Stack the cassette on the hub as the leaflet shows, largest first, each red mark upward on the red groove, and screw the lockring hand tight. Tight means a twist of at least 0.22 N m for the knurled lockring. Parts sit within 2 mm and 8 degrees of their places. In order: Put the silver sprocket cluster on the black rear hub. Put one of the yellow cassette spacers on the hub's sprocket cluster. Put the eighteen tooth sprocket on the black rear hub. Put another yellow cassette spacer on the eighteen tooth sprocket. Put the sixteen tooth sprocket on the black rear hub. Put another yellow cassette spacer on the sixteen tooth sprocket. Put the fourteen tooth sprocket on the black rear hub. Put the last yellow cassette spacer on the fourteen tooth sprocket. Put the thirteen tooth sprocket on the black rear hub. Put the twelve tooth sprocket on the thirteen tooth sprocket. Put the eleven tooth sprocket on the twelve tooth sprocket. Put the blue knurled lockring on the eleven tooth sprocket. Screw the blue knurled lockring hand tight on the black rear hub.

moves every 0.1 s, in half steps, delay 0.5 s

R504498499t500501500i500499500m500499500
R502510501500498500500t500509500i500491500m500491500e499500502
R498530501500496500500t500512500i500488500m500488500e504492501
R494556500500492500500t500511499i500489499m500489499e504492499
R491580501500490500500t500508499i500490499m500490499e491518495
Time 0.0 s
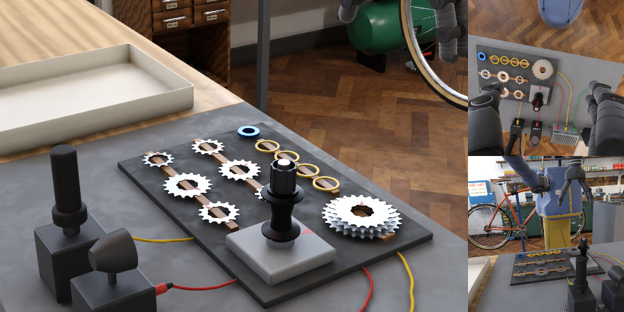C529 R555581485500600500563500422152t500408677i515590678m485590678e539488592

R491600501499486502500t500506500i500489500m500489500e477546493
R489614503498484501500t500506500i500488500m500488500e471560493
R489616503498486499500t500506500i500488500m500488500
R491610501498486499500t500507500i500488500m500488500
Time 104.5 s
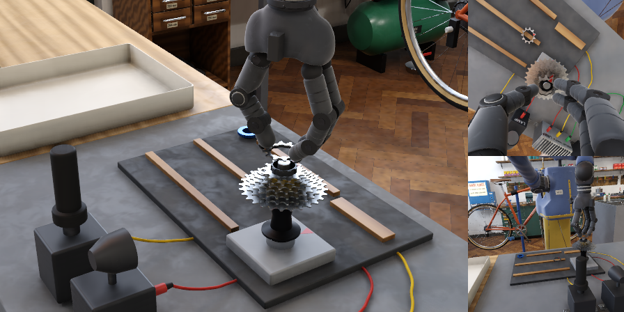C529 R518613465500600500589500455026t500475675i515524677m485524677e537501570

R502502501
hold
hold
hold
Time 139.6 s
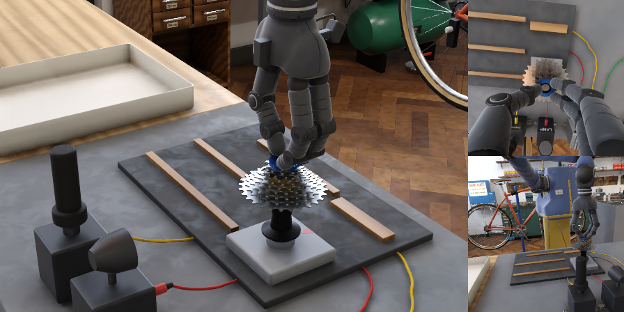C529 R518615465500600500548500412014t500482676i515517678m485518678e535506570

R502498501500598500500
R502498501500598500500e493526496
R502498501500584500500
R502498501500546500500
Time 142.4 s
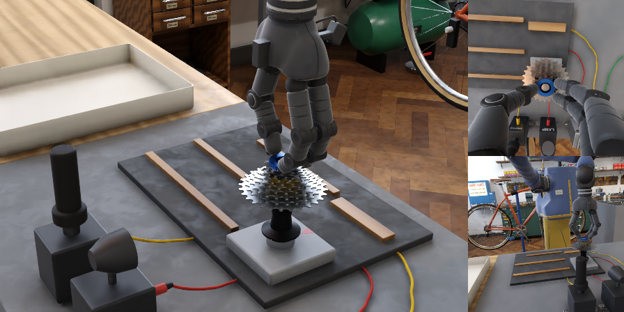C529 R518615465500600500560500420027t500474677i515524678m485524678e537502569

R504496499500402500500t500500499e520472483
R502496501500402500500
R502496501500400500500
R504498501500400500500e522474482
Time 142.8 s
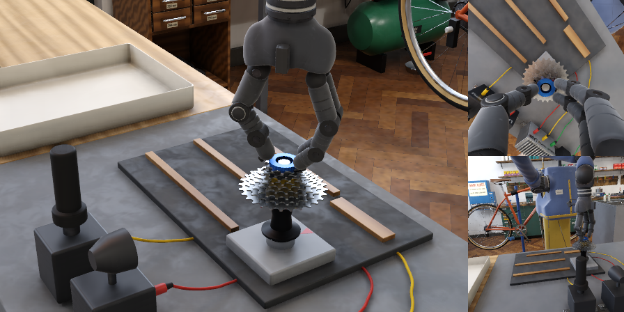C529 R518615465501600500599499484027t500475677i515524678m485524678e540496568

R502496501498402499500
R502496501498398499500t500500501
R502496501500396500500e529470473
R502496501500398500500
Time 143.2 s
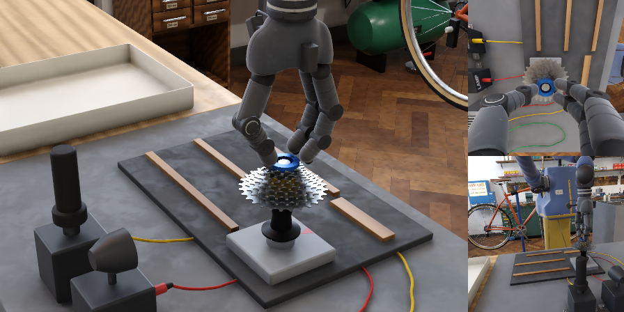C529 R518615465500600500583500556027t500475676i515524678m485524678e545488565

R502496499500404500500
R502498501500426500500e508496488
R502498501498462501500
hold
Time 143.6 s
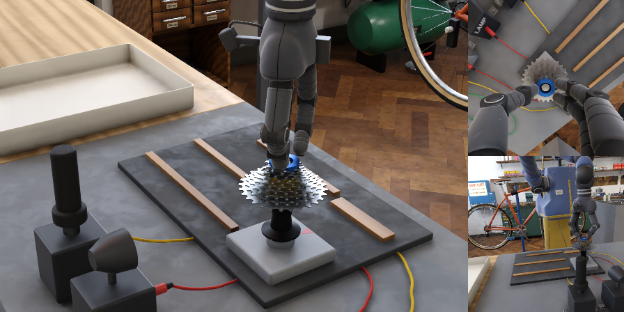C529 R518615465501600500520500598027t500475676i515524678m485524678e550481562

R502496501500500500500
Rt500500499
hold
Rt500506500i500495500m500495500
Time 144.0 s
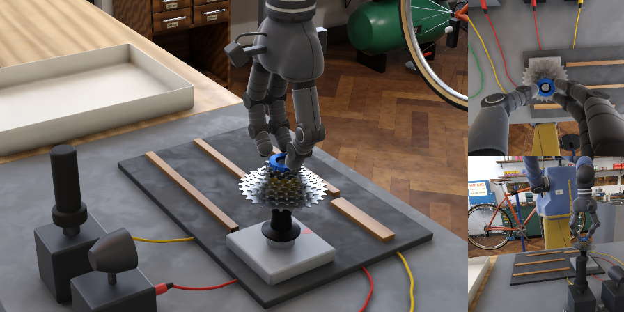C529 R518615465500600501452499588027t500475677i515524678m485524678e556475557

R504498499500502500500t500504500e487516500
R504496499500504500500t500504500i500495500m500495500e482522505
R501498502500504500500t500505500i500495500m500495500e482524505
R502498501500510500500t500505500i500495500m500495500e480528504
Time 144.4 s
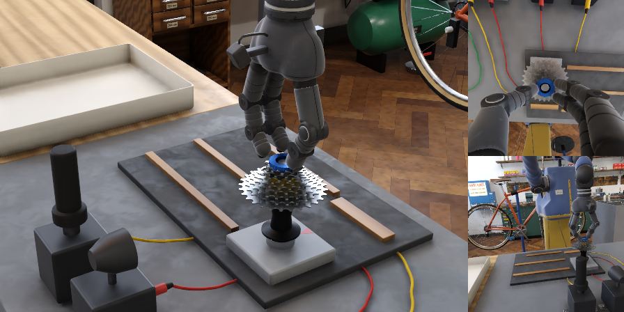C529 R517615465500600500448500585027t500474677i515524678m485524678e555475558

R504498501502520501500t500505500i500495500m500501500e477532508
R504500499502542501500t500501500i500499500m500498500
R504500499500572500500t500507497i500495498m500494498
R504500499500592500500t500514494i500489496m500488496
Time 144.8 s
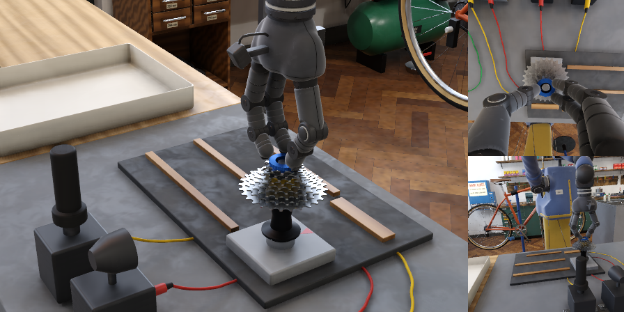C529 R518615465500600500449500586019t500478677i515520678m485520678e554477559

R504500499502600501500t500519491i500485493m500483493e475538507
R504500499502602501500
R504500499500602500500
R504500499500602500500e477540508
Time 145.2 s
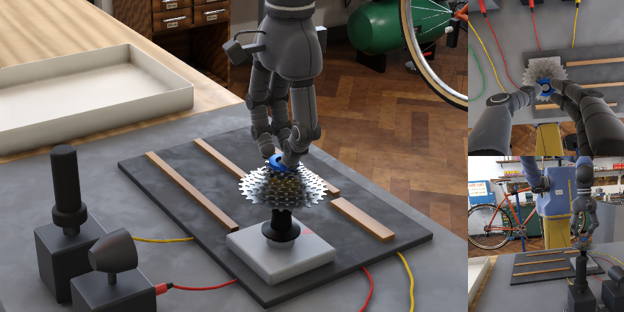C529 R518615465500600500465500594014t500481677i515517679m485519679e550481562

R504500499500602500500
R505500497502600501500
R503500497502600501500e484536499
R503500497500600500500
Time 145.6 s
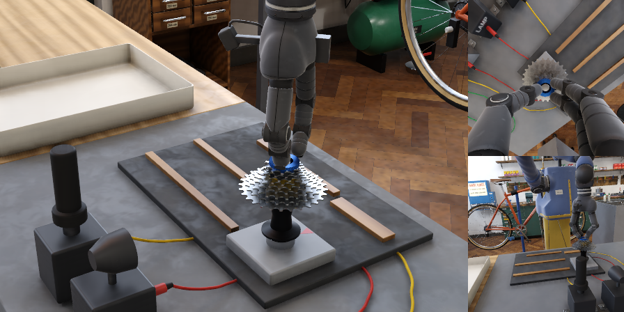C529 R518615465500600500537500593014t500482677i515517678m485519679e544489566

R503500497500598500500
R503500497500598500500e485534500
R503500497500598500500
R503500497500596500500
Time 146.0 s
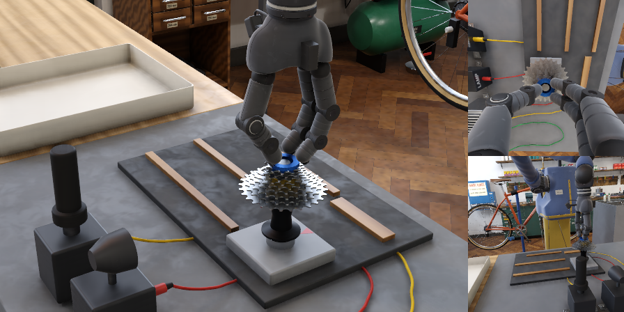C529 R518615465500600500591500541014t500482677i515517678m485519679e539496568

R501500498500596500500e490530499
R501500498500596500500
R501500498500594500500
R501500498500596500500e490528497
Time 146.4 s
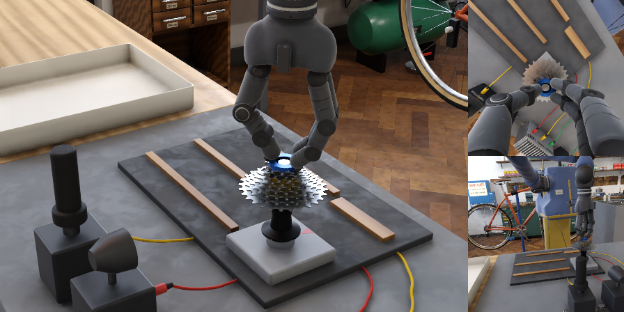C529 R518615465500600500595500468014t500482677i515517678m485519679e536502570

R501500498500588500500
R502500499500562500500e500502494
R502500499499536502500e509480492
R502500499499524502500e511474491
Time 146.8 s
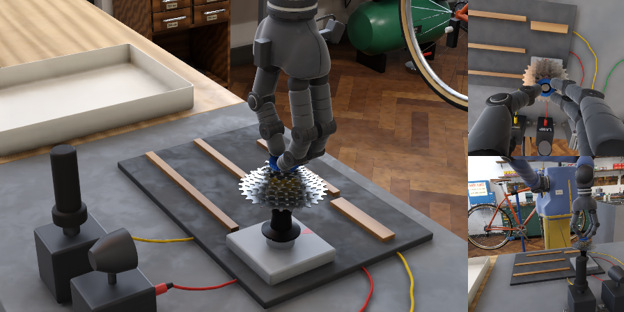C529 R518615465500600500549500413014t500482677i515517678m485519679e534508570

R502498501500522500500e511476491
R502498501500522500500e511478493
R502500501500522500500e506488494
R502500501500522500500e506488494
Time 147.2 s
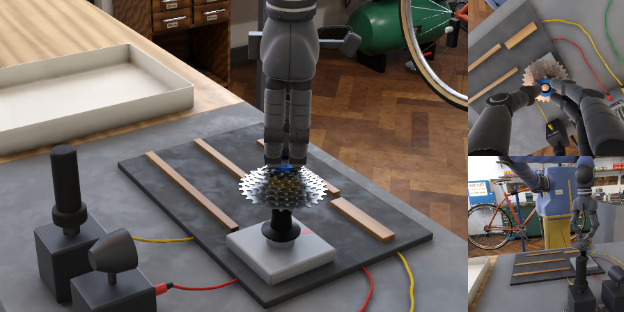C529 R518615464500600500489500401014t500481677i515517678m485519678e533511570

R502500501500522500500e509484492
R502500501499522502500
R502500501499522502500
R502500501500522500500
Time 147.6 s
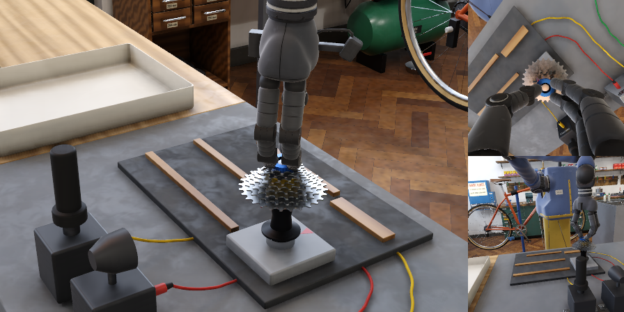C529 R518615464500600500472500404014t500481677i515517678m485518678e536504569

R502500501500522500500
R502500501500522500500
R502500501500522500500
R502500501500524500500e497508495
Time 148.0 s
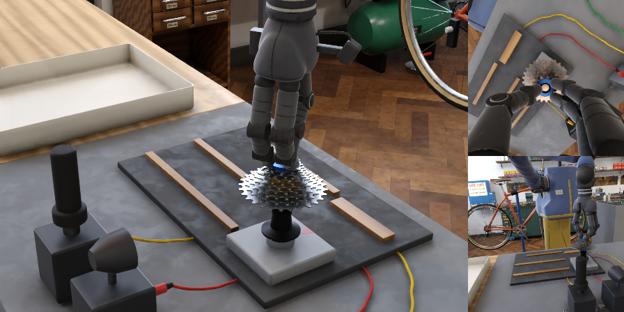C529 R518615464500600500456500410014t500481677i515517678m485518678e537501569

R502498501499524502500
R502498501499522502500
R502496501500494500500
hold
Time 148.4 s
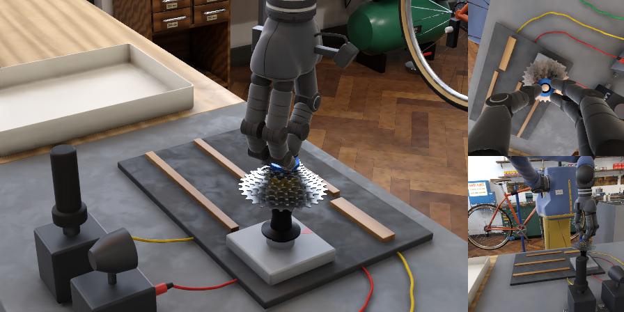C529 R518615464500600500442500419014t500481677i515517678m485518678e536503569

hold
hold
hold
R502496501500508500500
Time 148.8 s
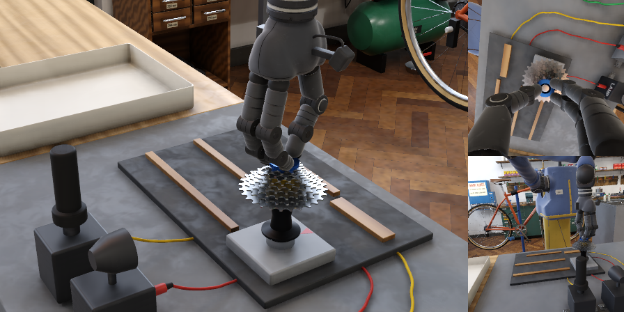C529 R518615464500600500429500429014t500481677i515516678m485519679e536504569

R502496501500514500500
R502496501500510500500
hold
hold
Rt500517492i500489495m500486494
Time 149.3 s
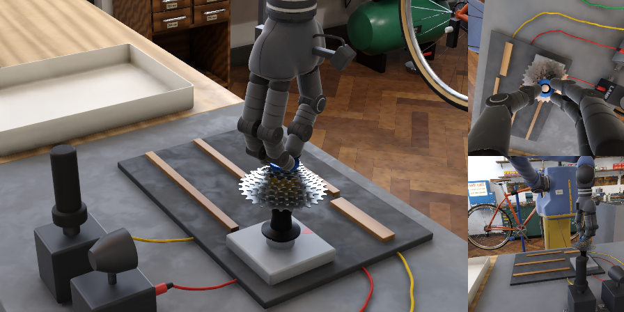C529 R518615464500600500434500425014t500481677i515516678m485519679e536503569

Rt500504497i500500498m500497497
Rt500490499i500512500m500509499
Rt500484500i500514500m500514500
Rt500484501i500515501m500514501
Rt500492501
Rm500503500
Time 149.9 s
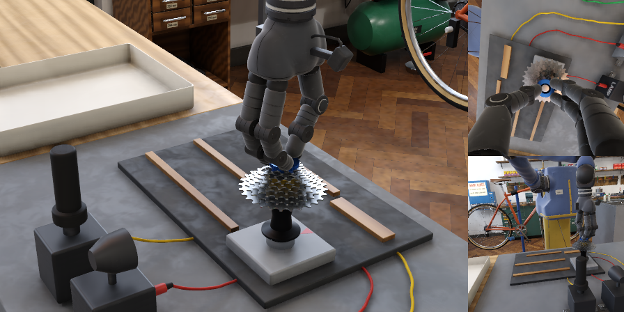C529 R518615464501600500429500429014t500481677i515516678m485519678e536504569

hold
hold
R504494501
R504488501
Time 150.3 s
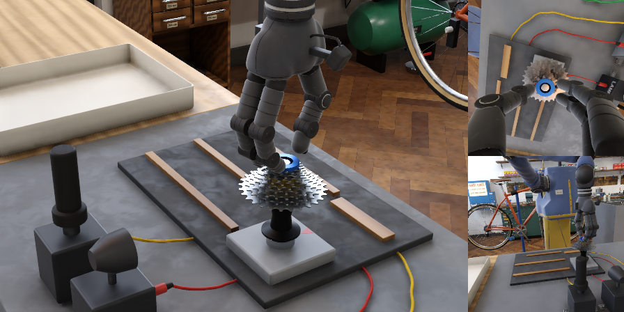C529 R518615464501600500429500430042t500466676i515531678m485532678e536504570

R504476499e509482492
R502460499e522456490
R502442499e525450493
R504432499e518462495
R504432499e513472498
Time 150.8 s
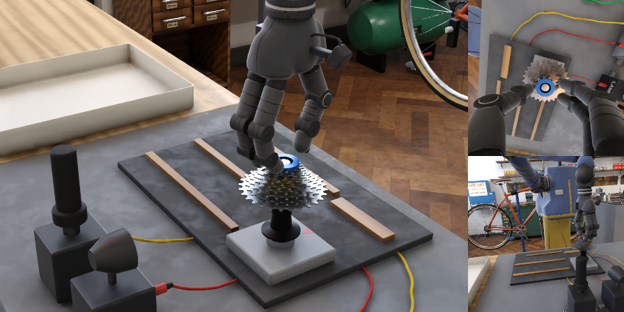C529 R518615464501600500429500430045t500465677i515533678m485533678e536504570

R502446501e512480495
R502466501
R502482499
R502490499
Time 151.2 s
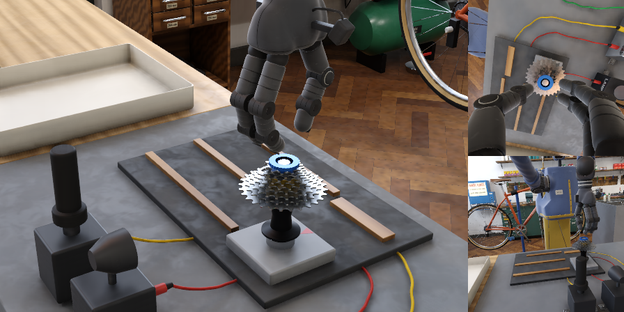C529 R518605464500600500429500430045t500465677i515533678m485533678e539496569

hold
hold
hold
hold
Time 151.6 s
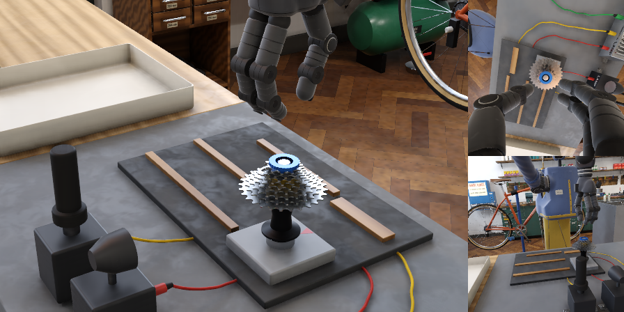C529 R518596464501600500429500430045t500465677i515533678m485533678e542490570

hold
R504498501
hold
hold
R504496499
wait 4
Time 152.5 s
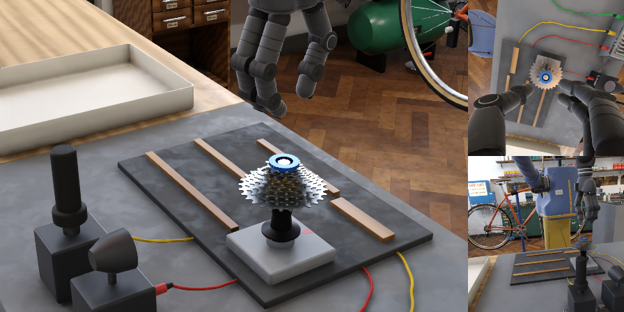C529 R518595464501600500429500430045t500465677i515533678m485533678e542489570

hold
hold
hold
hold
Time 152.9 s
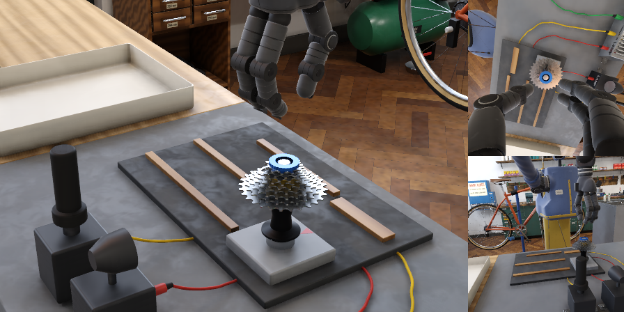C529 R518595464501600500429500430045t500465677i515533678m485533678e542489570

hold
hold
hold
hold
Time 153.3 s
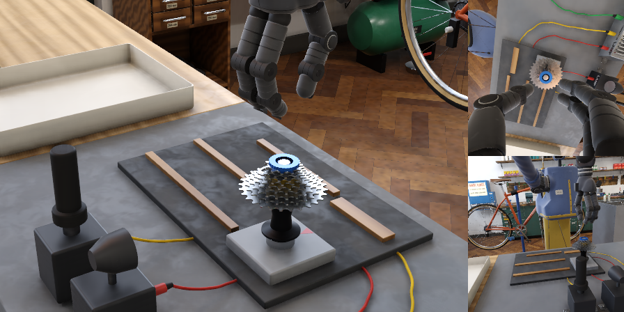C529 R518595464501600500429500430045t500465677i515533678m485533678e542489570

done
